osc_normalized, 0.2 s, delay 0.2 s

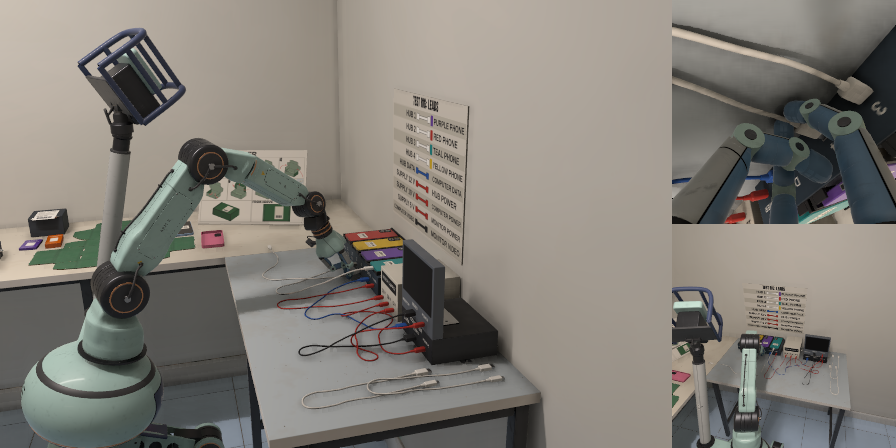R 593 165 13, 42 1 -91, 91 2 42, 16, tips 0 28 102, 7 4 146, -10 5 146. Base. Camera 170 -1496 710, 22 93 -30, 97 -24 -2

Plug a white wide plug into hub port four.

[0.000, 0.000, 0.000, 0.000, 0.000, 0.000, 0.81, 0.000, 0.000, -0.006, -0.026, -0.014, -0.025, 0.026, -0.006, -0.023, 0.000, 0.000, 0.000]
